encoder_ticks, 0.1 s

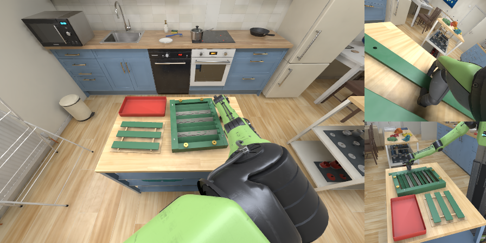R joints 27 41 39 -78 96, 396 -645 -3, 1 1 -100, -49 -87 -1, 22, tips 17 21 107, 17 71 108, 7 44 63, -10 43 56. Torso joints 804. Base. Head -35 52. Camera 112 -43 702, 51 -35 -79, -57 -82 0
2354,2516,2496,1161,3145,22,17,21,107,17,71,108,7,44,63,-10,43,56,804,0,0,2048,1651,2639

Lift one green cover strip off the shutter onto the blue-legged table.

2355,2516,2494,1162,3144,23,17,20,107,16,73,108,7,45,63,-10,42,56,804,0,0,2048,1652,2639
